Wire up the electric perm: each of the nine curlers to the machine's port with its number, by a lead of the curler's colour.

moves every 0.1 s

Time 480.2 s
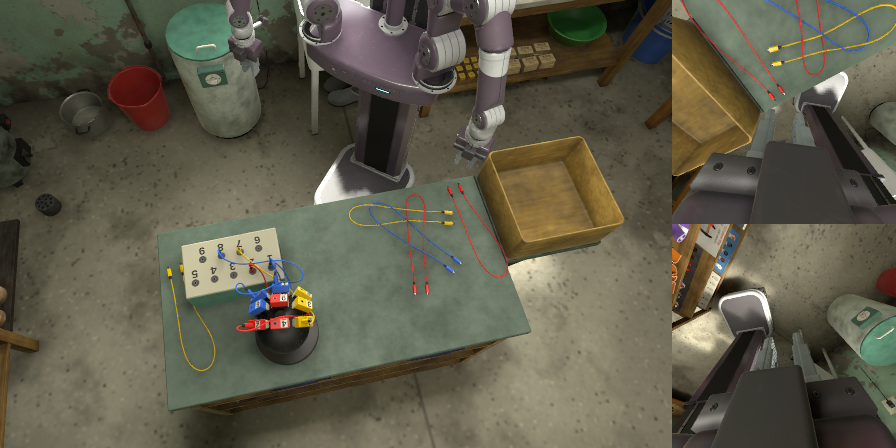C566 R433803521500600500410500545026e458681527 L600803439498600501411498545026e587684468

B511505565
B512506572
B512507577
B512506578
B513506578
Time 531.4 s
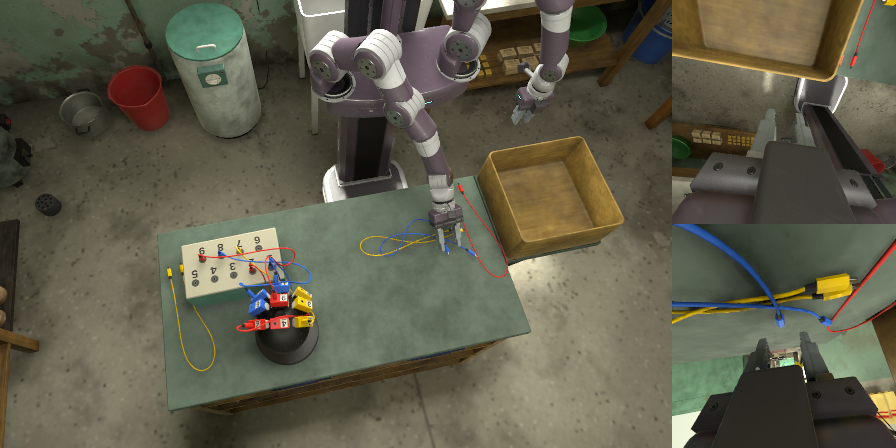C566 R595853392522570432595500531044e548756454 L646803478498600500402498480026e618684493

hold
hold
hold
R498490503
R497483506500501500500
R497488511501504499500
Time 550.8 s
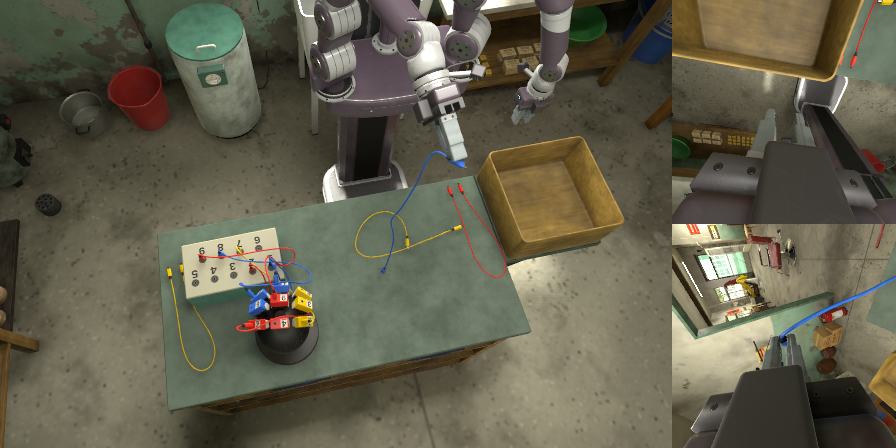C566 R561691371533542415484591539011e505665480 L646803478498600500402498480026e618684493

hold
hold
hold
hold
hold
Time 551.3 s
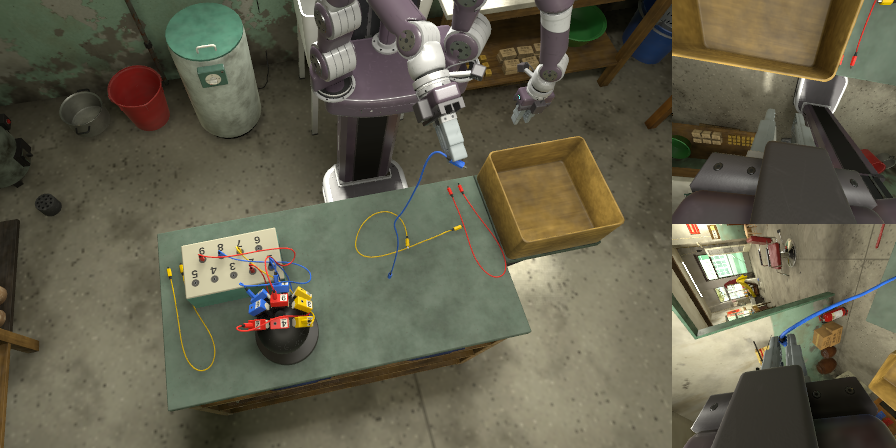C566 R561691371533542415484591539011e505665480 L646803478498600500402498480026e618684493

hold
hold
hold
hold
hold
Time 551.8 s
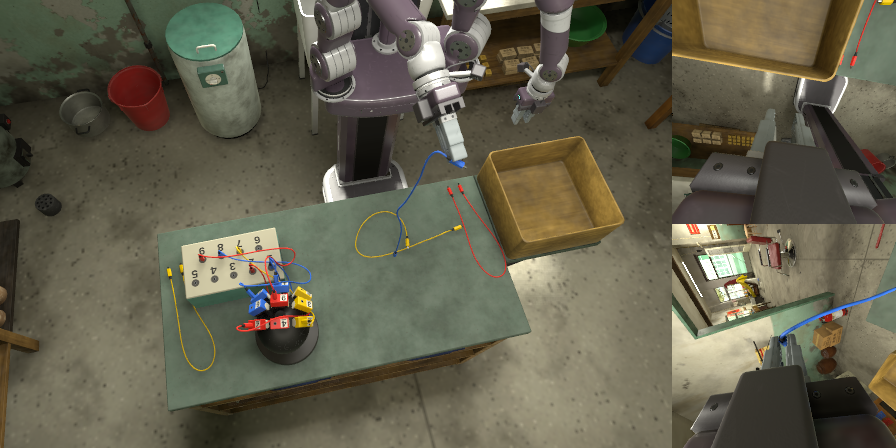C566 R561691371533542415484591539011e505665480 L646803478498600500402498480026e618684493

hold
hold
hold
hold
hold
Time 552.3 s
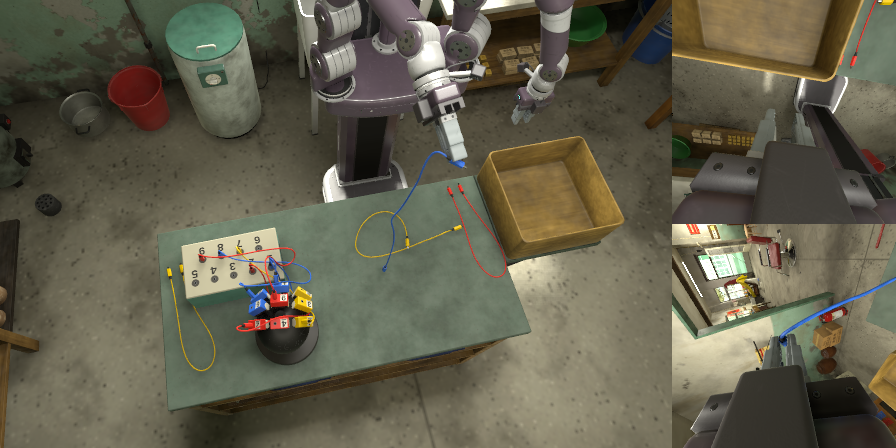C566 R561691371533542415484591539011e505665480 L646803478498600500402498480026e618684493

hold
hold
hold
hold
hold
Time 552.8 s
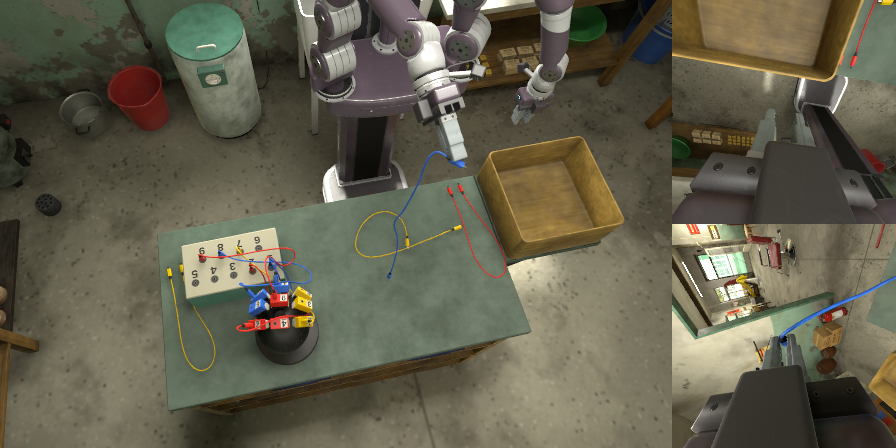C566 R561691371533542415484591539011e505665480 L646803478498600500402498480026e618684493

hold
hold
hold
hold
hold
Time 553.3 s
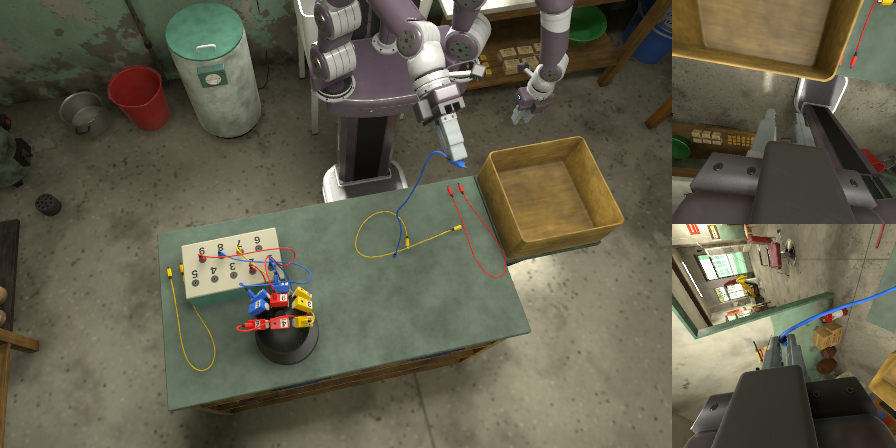C566 R561691371533542415484591539011e505665480 L646803478498600500402498480026e618684493

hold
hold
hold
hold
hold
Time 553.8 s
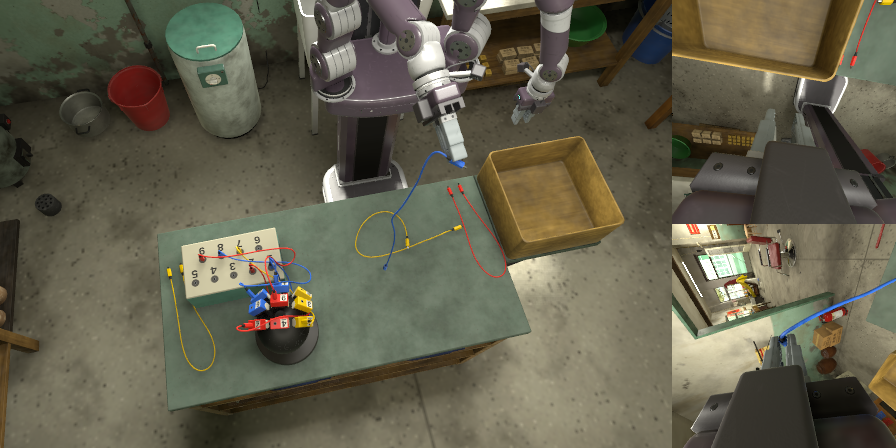C566 R561691371533542415484591539011e505665480 L646803478498600500402498480026e618684493

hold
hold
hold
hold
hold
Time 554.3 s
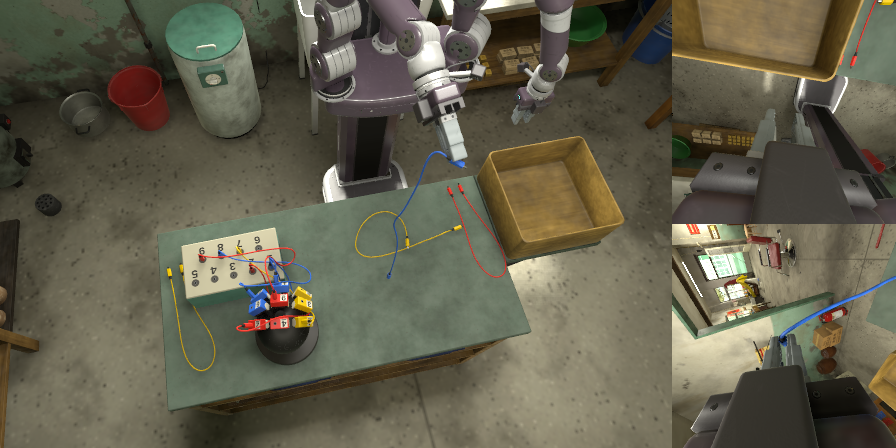C566 R561691371533542415484591539011e505665480 L646803478498600500402498480026e618684493

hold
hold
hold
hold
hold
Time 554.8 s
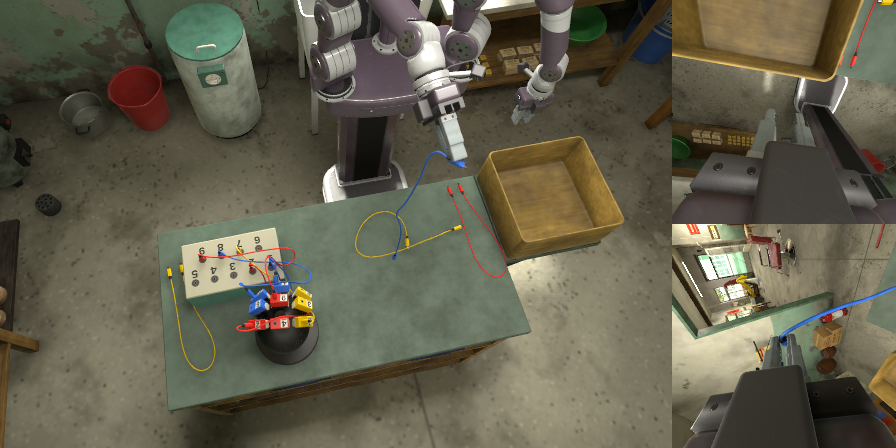C566 R561691371533542415484591539011e505665480 L646803478498600500402498480026e618684493

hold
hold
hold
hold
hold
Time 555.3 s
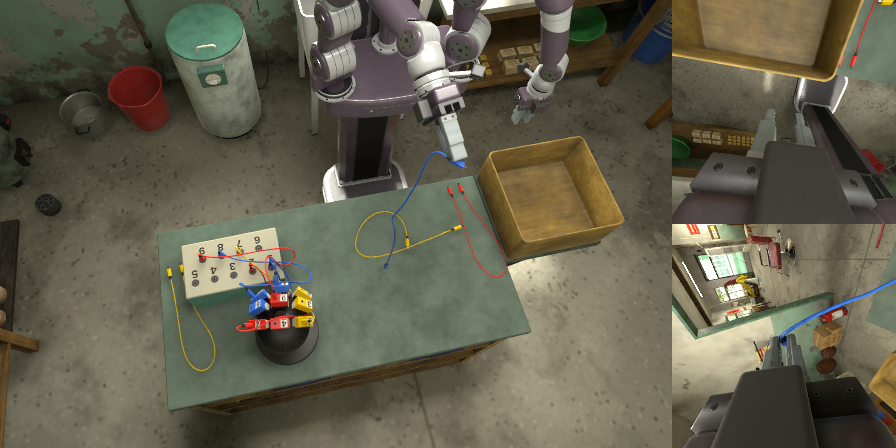C566 R561691371533542415484591539011e505665480 L646803478498600500402498480026e618684493

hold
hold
R490503500
R480506500
R471509501500502504500
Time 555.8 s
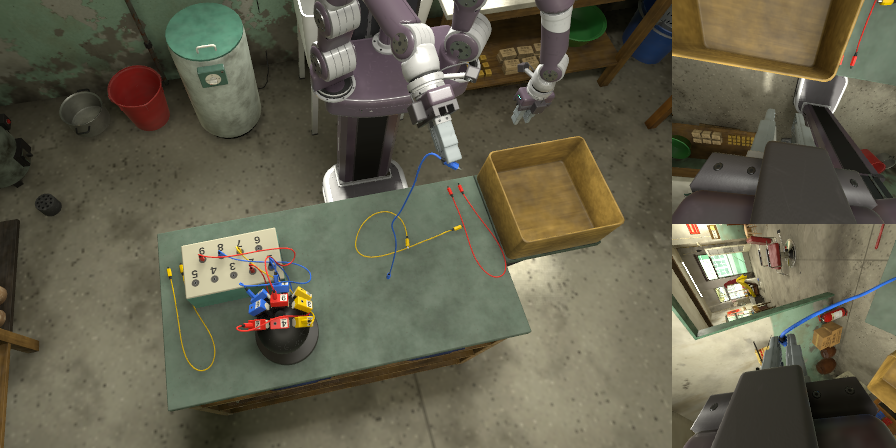C566 R558692371534542415484591538011e504665481 L646803478498600500402498480026e618684493

R465512501500505511500
R457515501500508518500
R448518501501511524500
R442520501501512528500
R439520502501512530500
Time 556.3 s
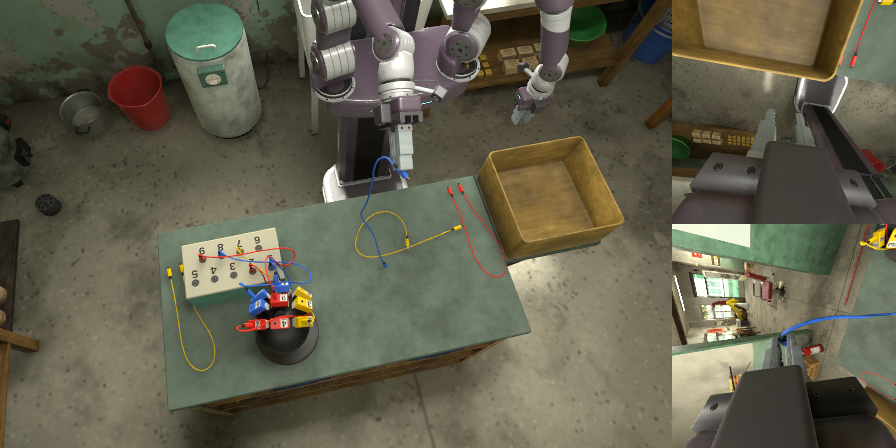C566 R533701371506549413459581543011e502665485 L646803478498600500402498480026e618684493

R438520503501511531500
R436521504502509531500
R438521506503507530500
R438522508505506530500
R439523509505503529500
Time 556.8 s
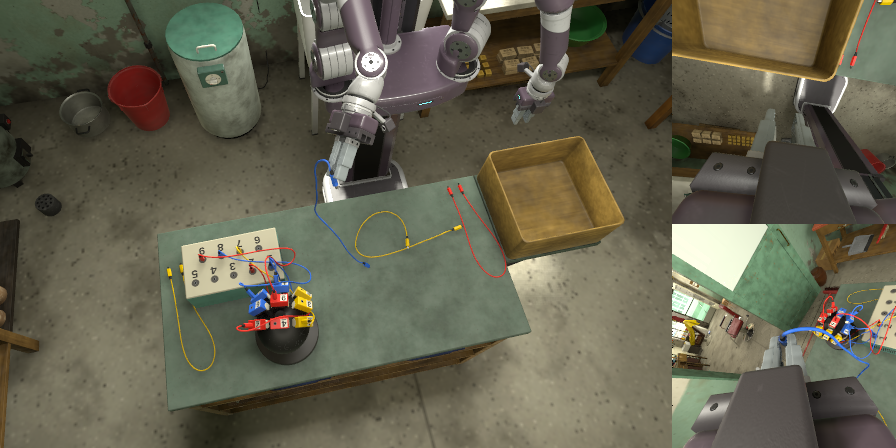C566 R500713373467544417429547553011e501665485 L646803478498600500402498480026e618684493

R442525509506500527500
R447528510507498524500
R453530510507497521500
R459532510507495518500
R465533509507494515500
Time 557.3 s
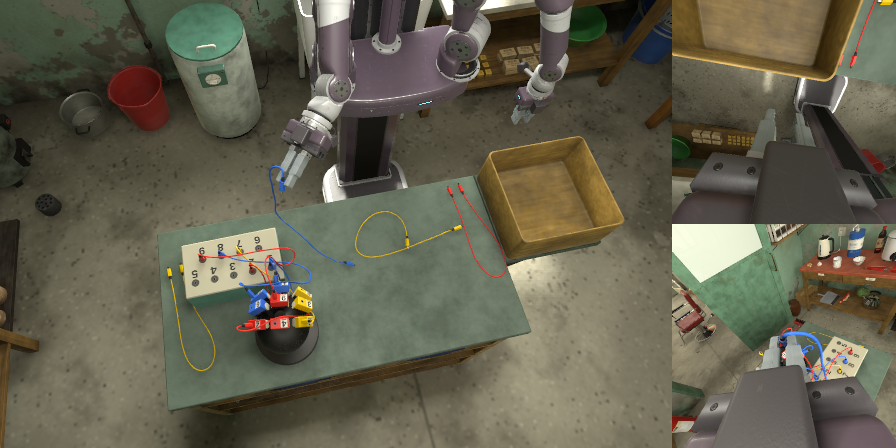C566 R473729377455537419414508551011e501666481 L646803478498600500402498480026e618684493

R469535508508493512500
R472538507508492510500
R474544508509490509500
R476549508510488508500
R479553507511487505500
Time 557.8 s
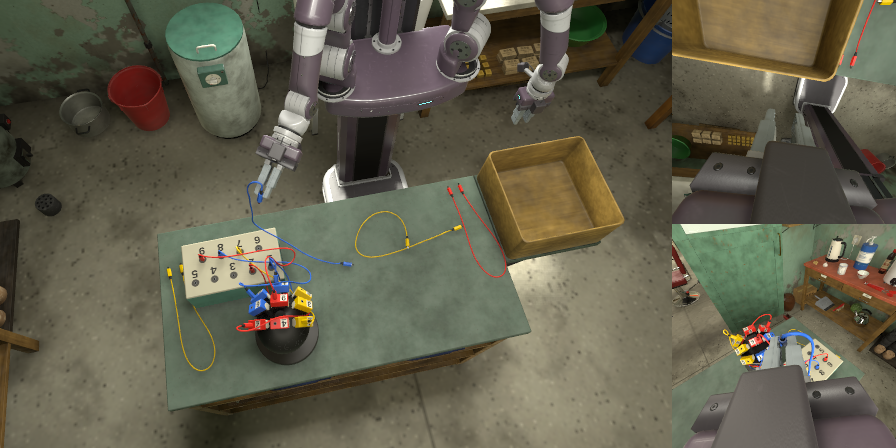C566 R458751381462542418408483534011e494670467 L646803478498600500402498480026e618684493

R481557507511486502500
R483560507512485500500
R486561506512484498500
R488563506512484495500
R489563505511484492500
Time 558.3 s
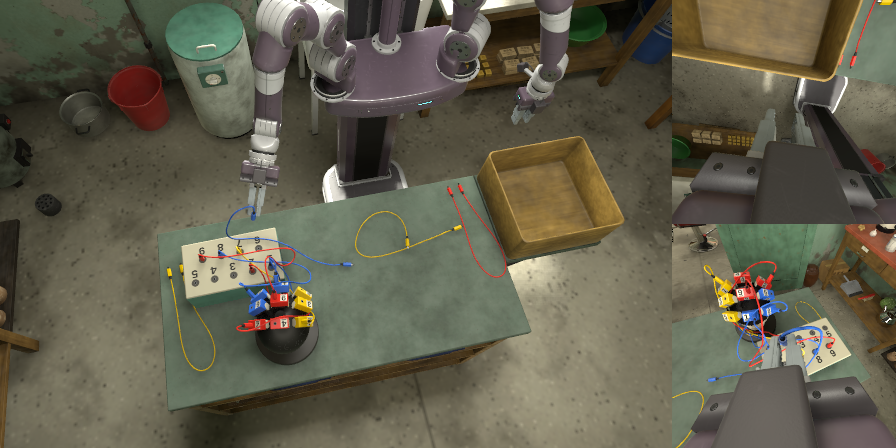C566 R450781384483557420402480506011e472684450 L646803478498600500402498480026e618684493

R491563504510485490500
R492561502509486490500
R495556501508488491500
R497547500505492494500
R499537499502497497500
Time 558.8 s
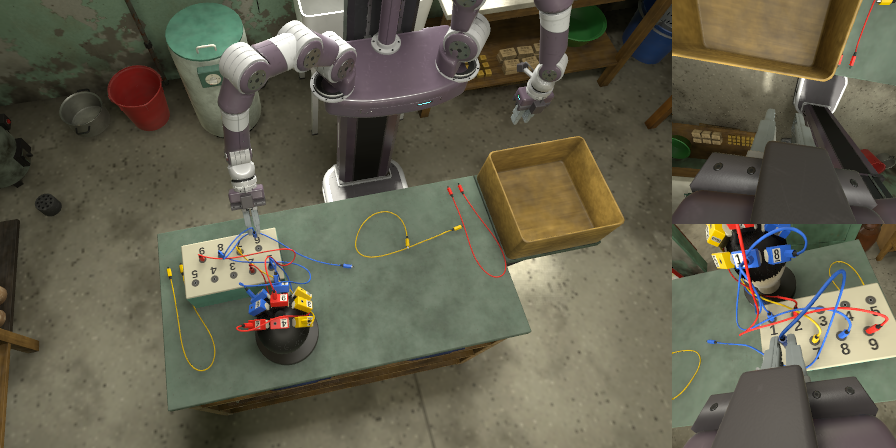C566 R446816385515571431402500478011e451708440 L645803478498600500402498480026e618684493

R500527498
R501513499
R501503500500500501500
hold
hold
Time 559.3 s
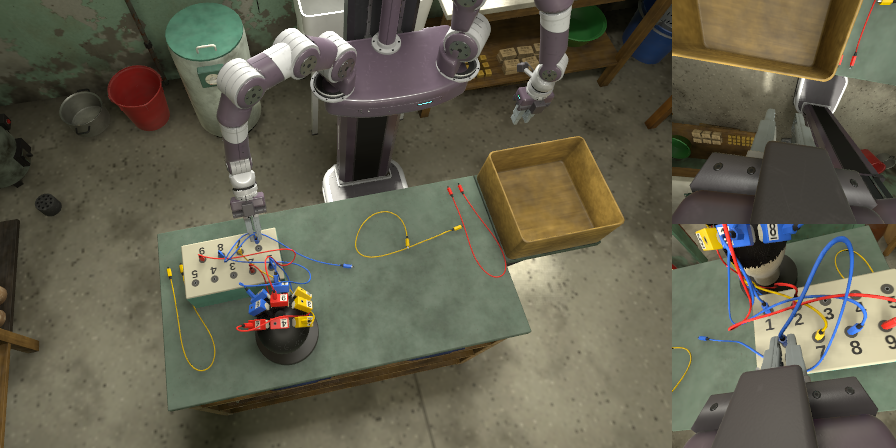C566 R446824384516571431403500478011e449715437 L646803478498600500402498480026e618684493

hold
hold
R502498500
hold
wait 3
R500501500
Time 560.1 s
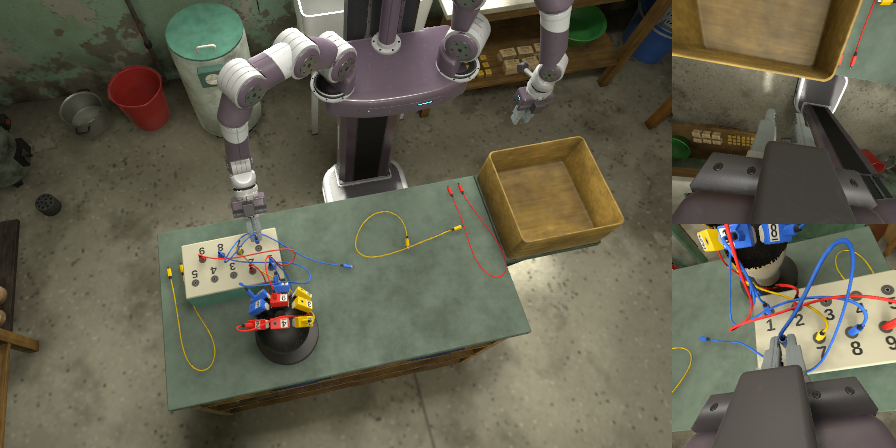C566 R446824384516571431403500478011e449715437 L646803478498600500402498480026e618684493

R500503499
R500504498
R500504498
R500504498
R501505499
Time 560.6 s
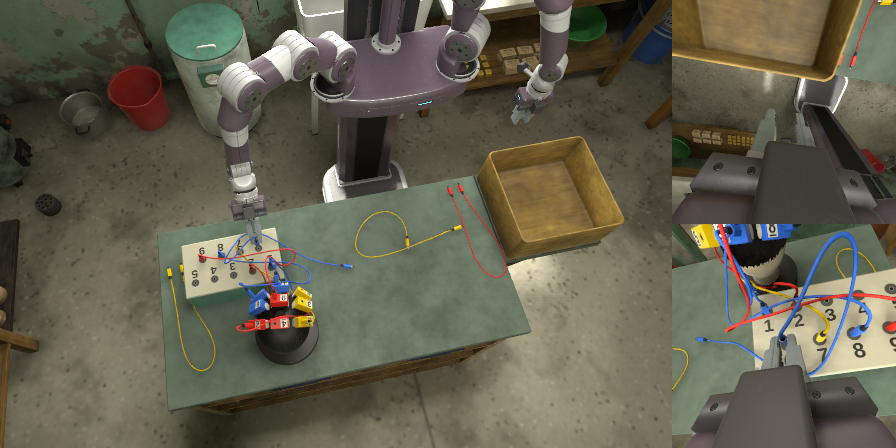C566 R446826383516571431403500477011e449717436 L646803478498600500402498480026e618684493

R501505500
R500504500
R500503501
R500503501
R500503501
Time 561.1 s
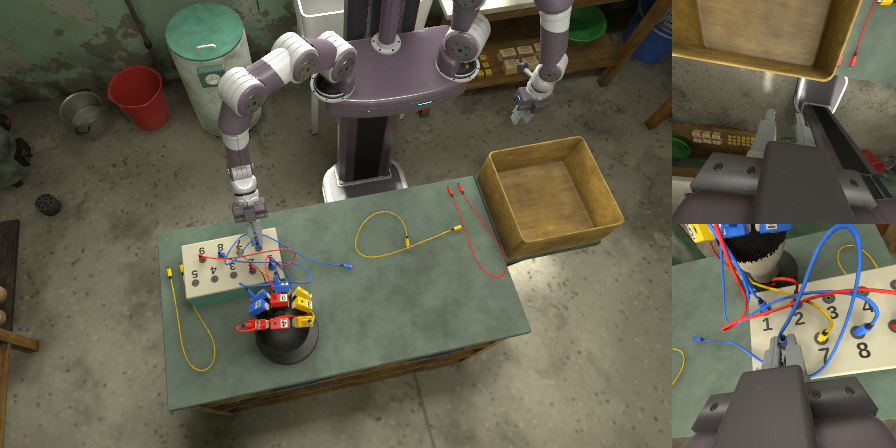C566 R446829383516571431403500478011e449720435 L646803478498600500402498480026e618684493

R500502501
R500502501
R501503501
R501503501
R501504501
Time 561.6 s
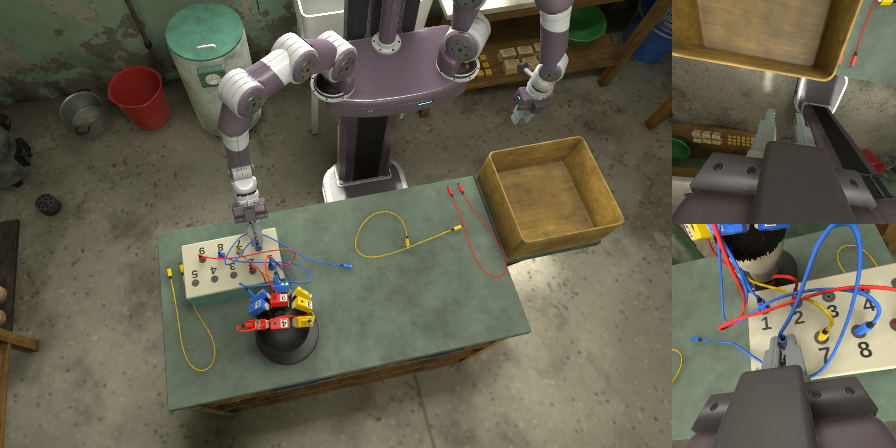C566 R446830383516570431402500478011e448721435 L646803478498600500402498480026e618684493

R501505500
R501506501
R501507501
R501508500
R501509500
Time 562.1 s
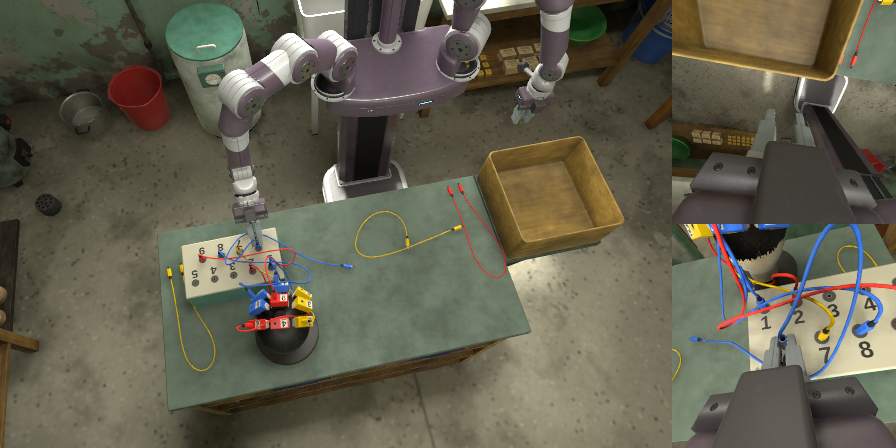C566 R446831383516569430403499478011e448723435 L646803478498600500402498480026e618684493

R501509500
R501510500
R501510500
R501509500
R500500500502500500500
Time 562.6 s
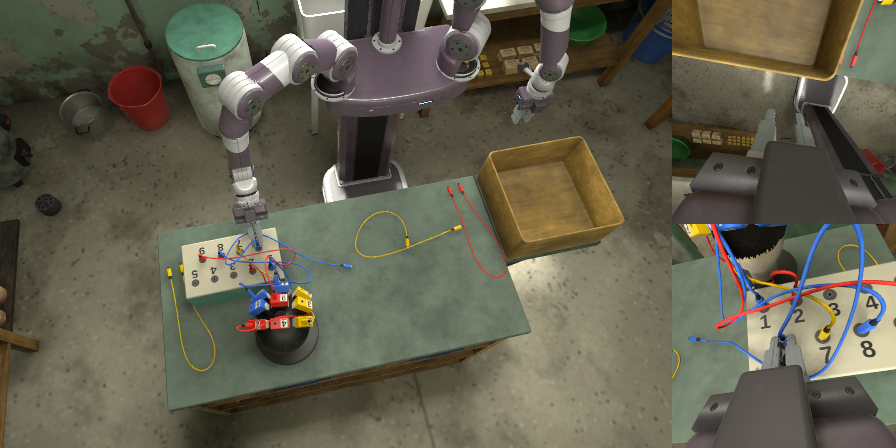C566 R446832383516569429403500478011e447724435 L646803479498600500402498480026e618684493

R500500500502500500500
hold
hold
hold
hold
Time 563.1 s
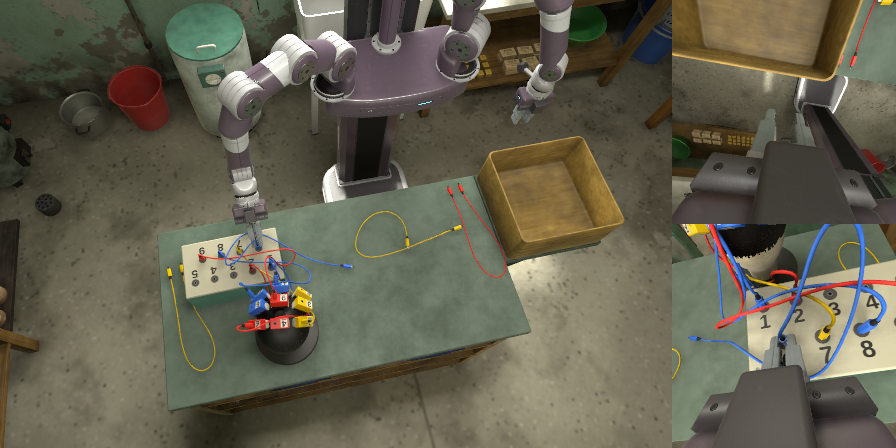C566 R446832383516570431403500478011e448723435 L646803478498600500402498480026e618684493

R500500500501500500516
hold
R500499501
R501497502
R502490508500501500500
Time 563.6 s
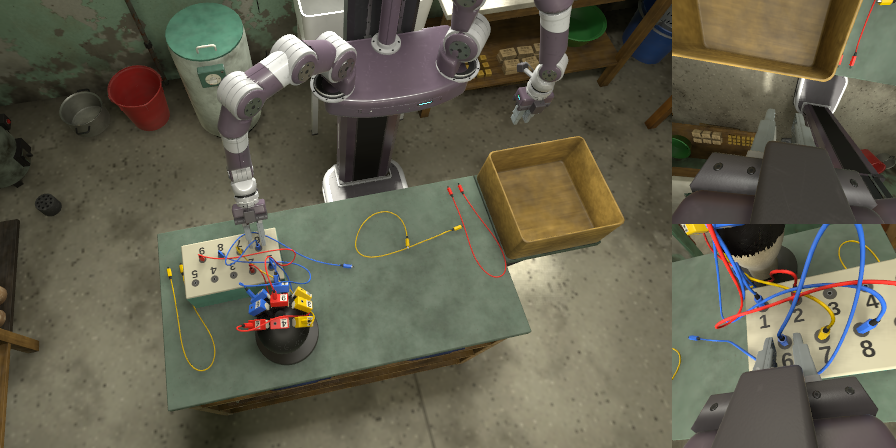C566 R446832383516571431403500478027e448723435 L646803478498600500402498480026e618684493

R503483513501504500500
R508481513506510501500
R516484511512516501500
R526489507517521500500
R534495503521523498500
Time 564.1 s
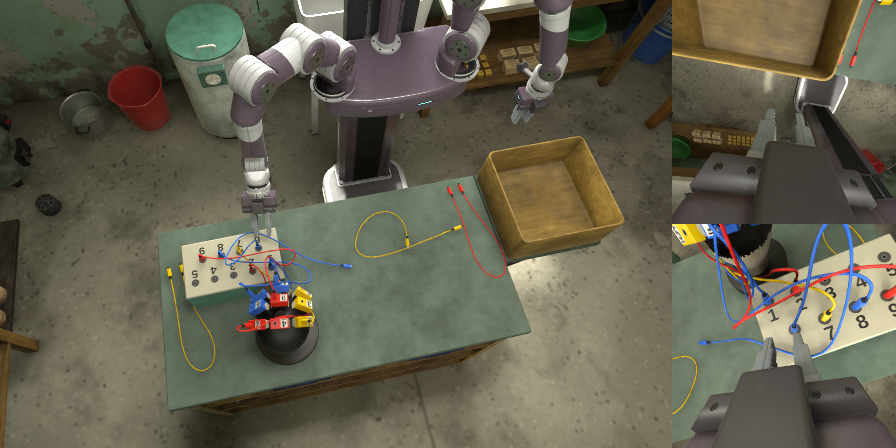C566 R452824388501581441400501500027e460708434 L645803478498600500402498480026e618684493

R539500499522524495500
R541504496521525493500
R540507494519525491500
R538509493518526490500
R535510493517526489500
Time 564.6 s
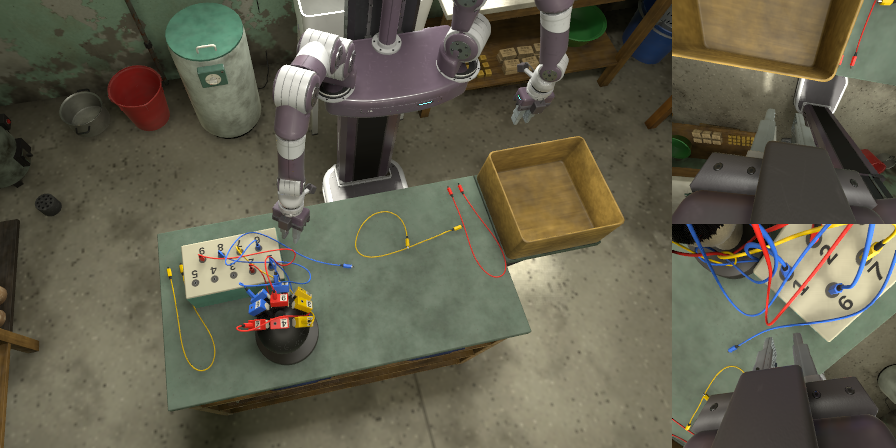C566 R473826386494597478412505547027e483705423 L646803478498600500402498480026e618684493

R534510494515526487518
R533511494513526485500
R530512493512526485500
R528513494511526484500
R526514494510526483500
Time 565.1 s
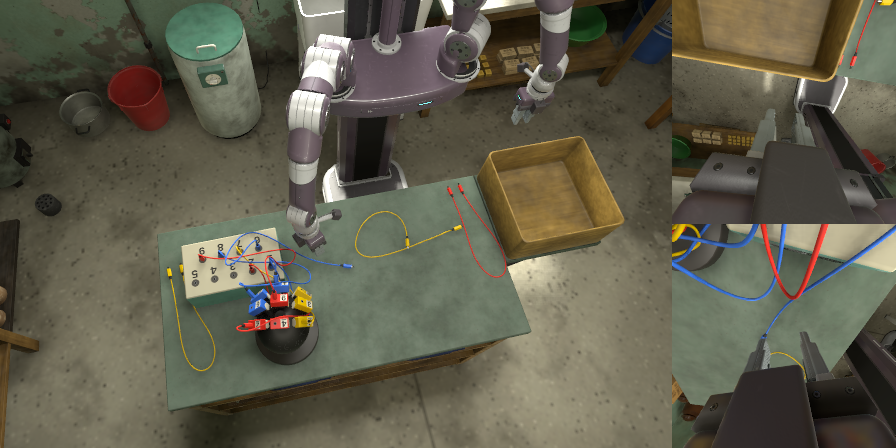C566 R490833382515599502447506584045e488715415 L646803478498600500402498480026e618684493

R525515494509526482500
R524516494508527481500
R523519495506526480500
R522521496505525480500
R519523496503523481500
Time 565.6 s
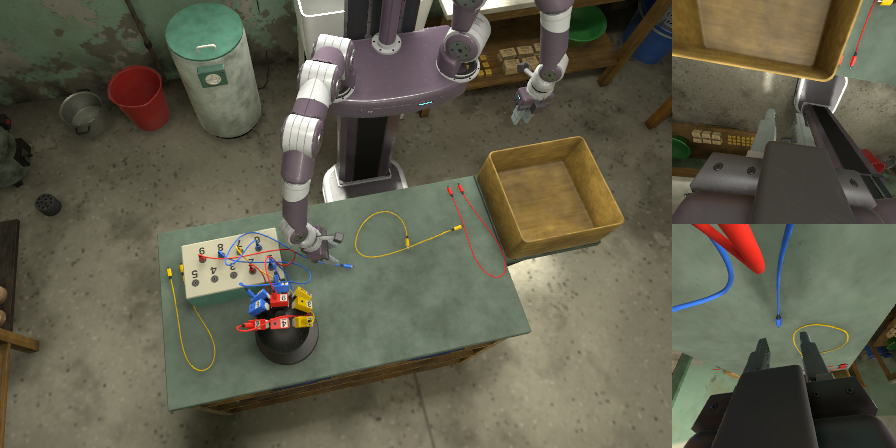C566 R505843379549587502494501600045e483731411 L646803478498600500402498480026e618684493

R516524497501519484500
R512525499500510490500
R508524500
R504516501
R500505502499499501500
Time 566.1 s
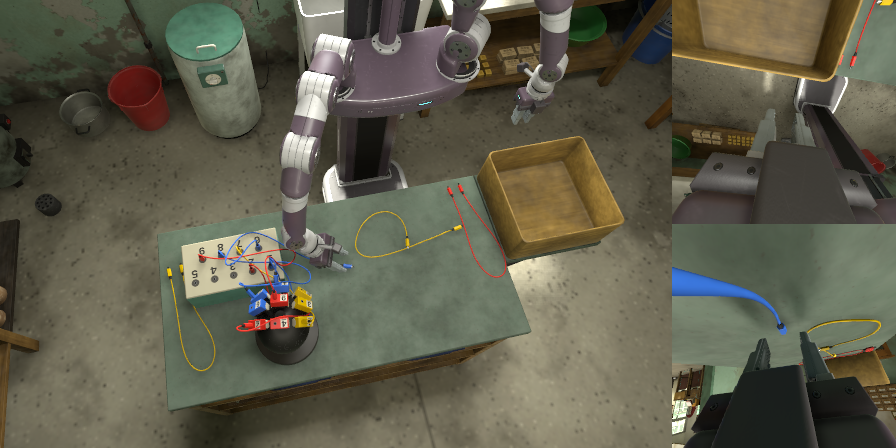C566 R511855378562578495511499599045e482746410 L646803478498600500402498480026e618684493

hold
R499499501
R500500501500500500482
R501501500
R503502500
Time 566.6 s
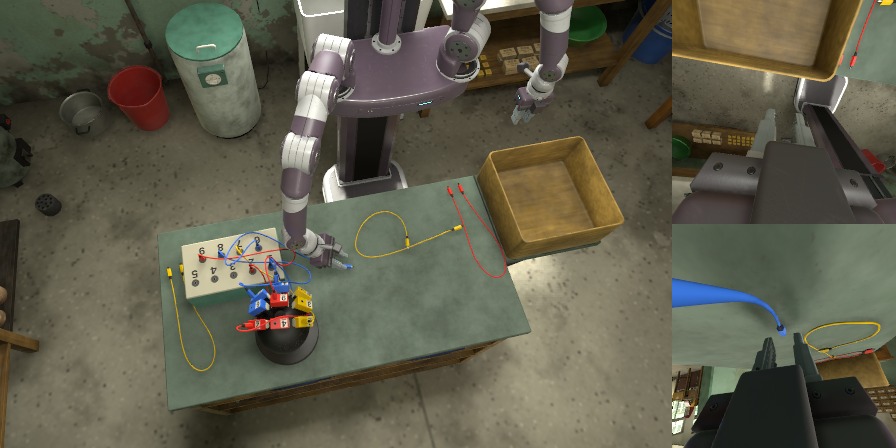C566 R511855378561579495510499600027e482746410 L646803478498600500402498480026e618684493

R504503500
R504504500499499500500
R504503500
R503503500
R501503500
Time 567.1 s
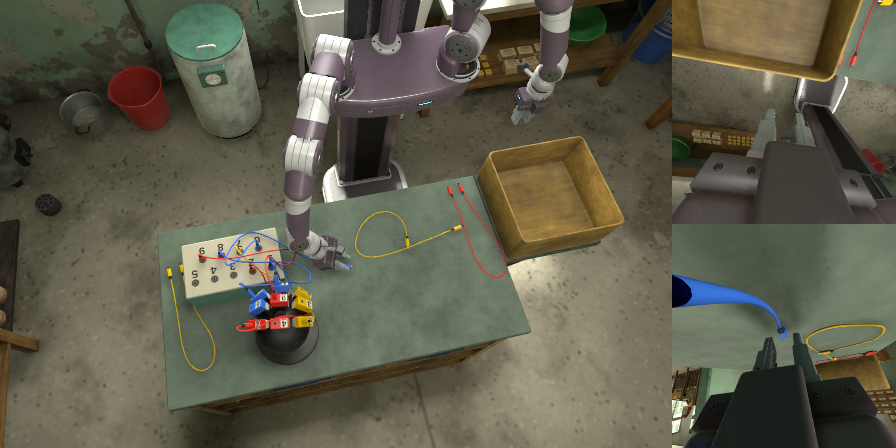C566 R513857378561579495509500600027e483748410 L646803478498600500402498480026e618684493

R500504501
R500504501
R500504501
R500503501
R499503501
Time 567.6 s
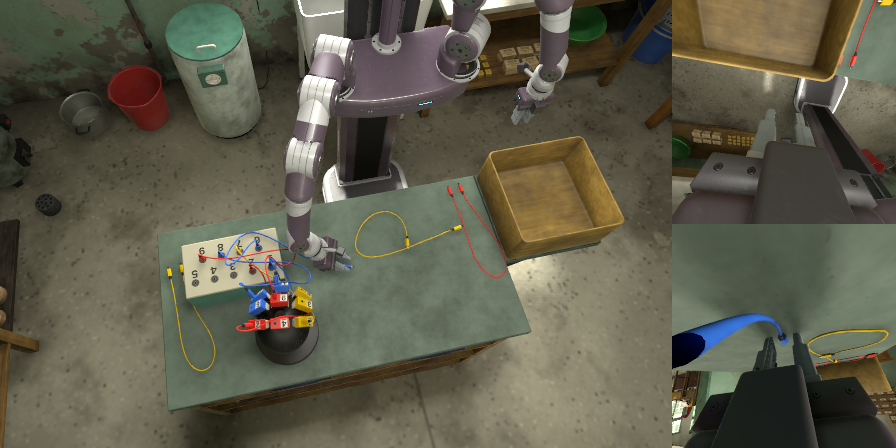C566 R513860378561579495509500600027e483751410 L646803478498600500402498480026e618684493

R499504500
R500504501
R500504501
R500499501
hold
